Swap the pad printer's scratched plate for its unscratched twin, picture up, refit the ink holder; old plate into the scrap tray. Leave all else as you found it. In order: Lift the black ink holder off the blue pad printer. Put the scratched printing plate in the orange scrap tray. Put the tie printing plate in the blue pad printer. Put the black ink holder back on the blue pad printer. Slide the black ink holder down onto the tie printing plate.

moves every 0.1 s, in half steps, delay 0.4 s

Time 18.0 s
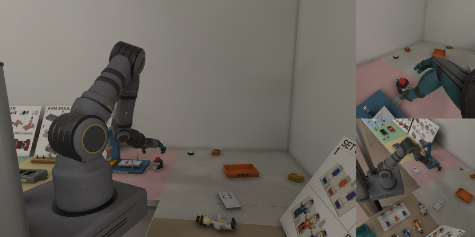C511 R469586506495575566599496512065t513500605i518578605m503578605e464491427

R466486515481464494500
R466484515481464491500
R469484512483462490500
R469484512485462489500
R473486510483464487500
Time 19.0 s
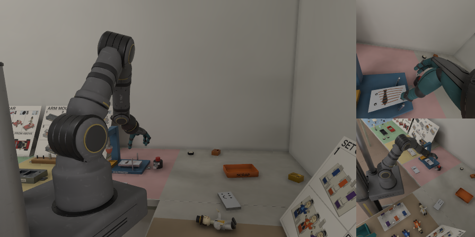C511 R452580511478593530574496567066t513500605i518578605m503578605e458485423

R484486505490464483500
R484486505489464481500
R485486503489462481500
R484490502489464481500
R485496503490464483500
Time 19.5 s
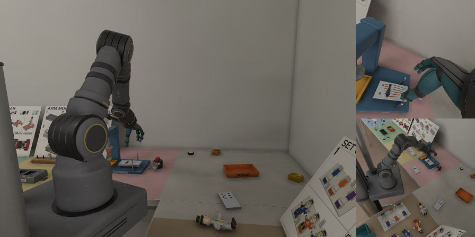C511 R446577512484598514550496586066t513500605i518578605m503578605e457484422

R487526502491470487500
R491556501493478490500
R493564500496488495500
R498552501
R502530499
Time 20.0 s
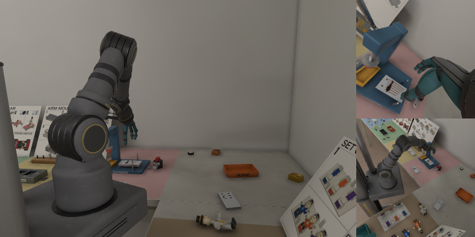C511 R443575513497600502523498597066t513500605i518578605m503578605e459485423

hold
hold
hold
R502516499t500502500i500498500m500499500
R500536500t500505500i499497500m500498500
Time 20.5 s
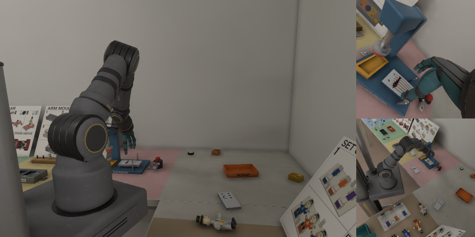C511 R442587513500600500515500599066t513500605i518578605m503578605e460490429

R500554500t500501500i500499500m500499500
R502560499t500506500i500496500m500497500
R502556499t500501500i500498500
R502542499t500507500i500495500m500497500
R502524499t500499500i500501500m500499500
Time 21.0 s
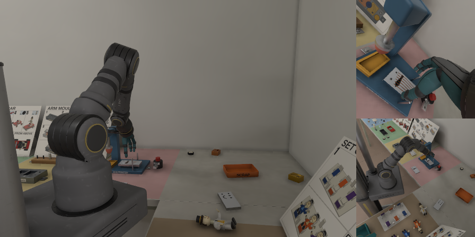C511 R442591513500600500515500599062t513503605i518576605m503577605e459492430

Ri500501500
hold
Rt500502500i500497500m500497500
Rt500508500i500491500m500492500
Rt500502500i500499500m500499500
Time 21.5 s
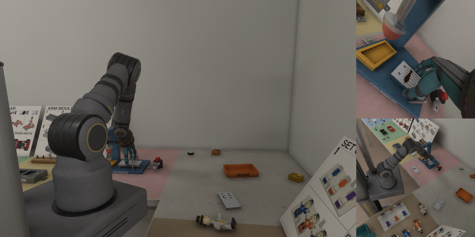C511 R442602513500600500515500599055t513507605i518574605m503575605e459498435

Rt500511499i500493500m500496500
Rt501521497i499487499m500494499
Rt502530493i499480497m500489498
hold
Rt502530492i500479496m501488498
hold
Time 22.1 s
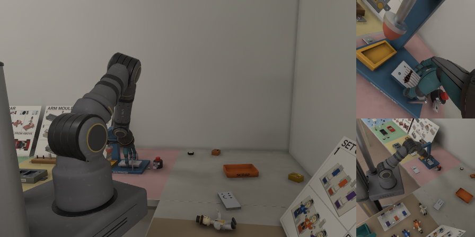C511 R442602513500600500515500599049t513509605i518570606m503571605e459498435

hold
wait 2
R501488502
R501476502
R500452500
R503432498502500499500
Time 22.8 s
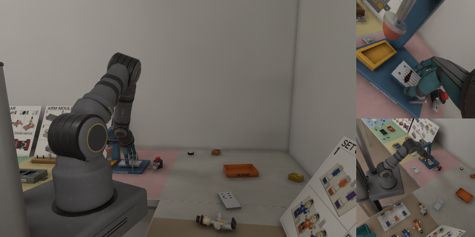C511 R442602513500600500515500599044t513512605i518568606m504569605e459498435

R510416500506498498500
R520412500512498496500
R537438503521498492500t503529492i499480496m499488497e506466464
R548470502529498492500e531490475
R557494503535498490500e563512484
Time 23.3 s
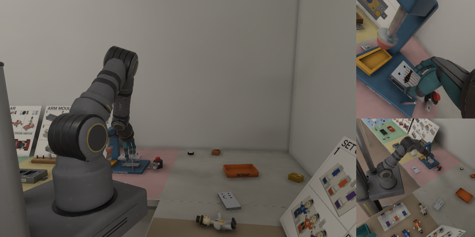C511 R442593513500600501515499599044t512512605i518568606m504569605e458494432

R561498505540498491500e581528486
R561496505543496491500
R562496507543494491500
R565496507543494488500
R572498507542496487500t502528493i499482496m501490498
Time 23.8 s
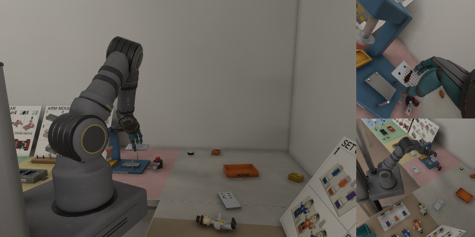C511 R452583515507598521513478597044t513512605i518568606m503568605e463488425

R588498505538496485500
R606498502533498481500
R618498498526498478500i499483497m500491498
R621496496518500477500
R623496492508500477500
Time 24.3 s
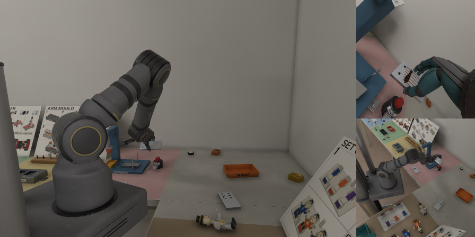C511 R468582517515584553506446584044t513511605i518567605m503568605e482498421

R622496488502502479500i500483497
R623494485496504481500e523508471
R622494480490506483500
R623494475484506485500
R619494470479506488500
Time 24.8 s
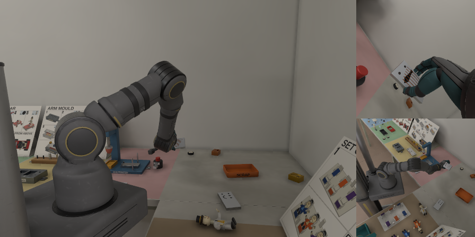C511 R496582517527571565495433574044t514511605i517567605m503568605e492506416

R618492466474508492500
R617490464469510495500
R612490460466512500500t500528493e516508468
R605492461462512503500
R601492459460512507500
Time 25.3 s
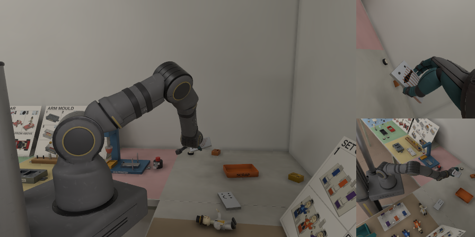C511 R525581512539574556490443582044t514511605i518567605m503568605e496507409

R601488456460514507500
R597504454463514507500
R578532461468510506500
R548550477476506505500
R522550489
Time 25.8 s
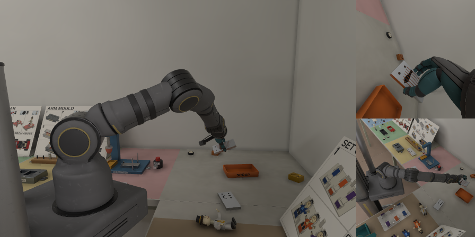C511 R550581502541587528498470595044t513511605i518567605m503568605e501512401

R504534499
hold
hold
R497498500
hold
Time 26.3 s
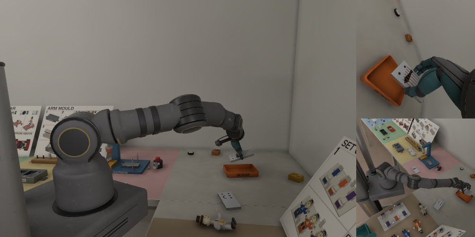C511 R565590494538592507506490599044t513511605i518567605m503568605e505527402

hold
R495510504
R489528508
R486550508498500501500
R489564505
R496560501
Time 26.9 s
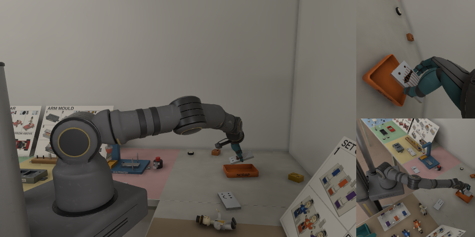C511 R565591494538592507506490599044t513511605i518567605m503568605e505528402

R498544501
R500524500
R499514498t501526495i500485498
Rt500512498i500493499m500496499
R500500500t500499500i499500500m500502501
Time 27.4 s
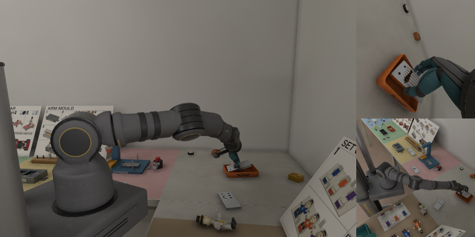C511 R563603496538592507506490599044t513511605i518567605m503568605e504534405

Rt500498500i499500500m500503501
Rt500497500i499501500m500504500
Rt500497500i500501500m500504500
Rt500495500i500503500m500505500
Rt500493500i500506500m500504500
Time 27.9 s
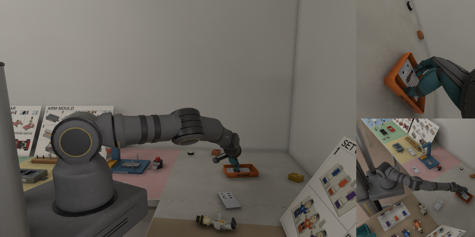C511 R563607496538592507506490599044t513511604i519569605m503567605e504537406

Ri500506500
Ri500506499
R502496499t500491499i500508499m500504500
R500488500t501491499i500508499
R500474500t501491499i500508499
R499458498t500490499i500510499
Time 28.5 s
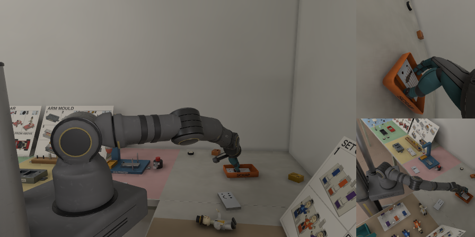C511 R563606496538592507506490599051t512508605i518572606m503573605e504537406

R496432498t500487498i500513498m500503500
R490412493t500491499i500507499
R461416481501500502500t499500500i500498501
R428436466500500503500t499505501i500494501e486392451
R406456452499502506500i500494501
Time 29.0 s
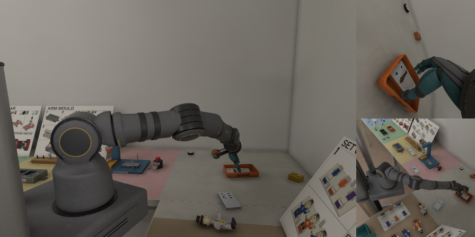C511 R562601496538592507506490599066t513500604i518581605m503576605e504533405

R397466447
R394472446499502506500t500501500
R394472446498500507500
R398474448498502507500
R405476451
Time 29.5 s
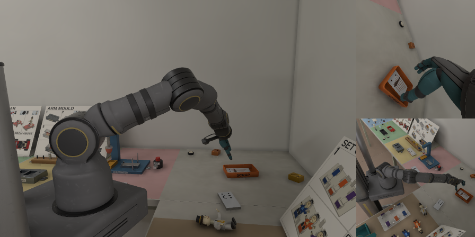C511 R549585489537593507507490599068t512499604i518580605m503579605e502511397

R423478462498502504500
R444486474
R469494485
hold
hold
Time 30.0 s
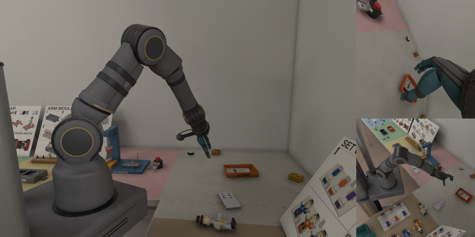C511 R526578477534594506508491599067t512499604i518579605m503579605e480484400

hold
hold
hold
hold
R498500501
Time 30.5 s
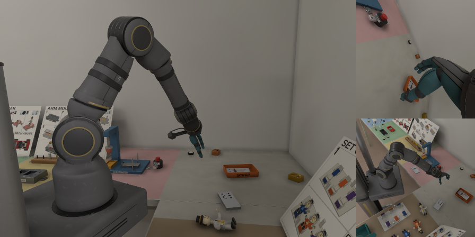C511 R520577474533594505509491599067t512499604i518579605m503579605e473479399

R498502501
hold
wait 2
B497501500
B488506500
B474514500
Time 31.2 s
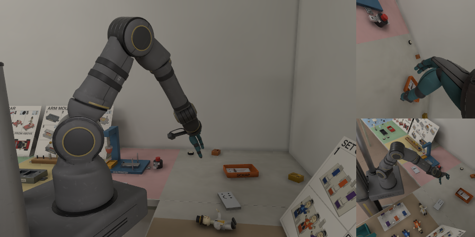C511 R520577474533594505508492599067t512499604i518579605m503579605e472479400

B462520500
B454524500
B451525501
B454524501
B462520500
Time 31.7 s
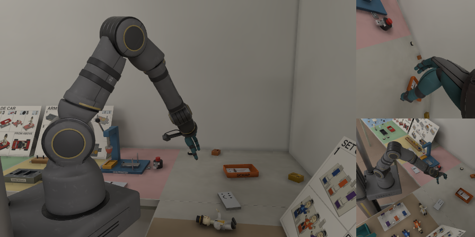C511 R513577470533594505509492599067t512499604i518579605m503579605e467479396

B474514500
R505502504 B488506500
hold
hold
hold
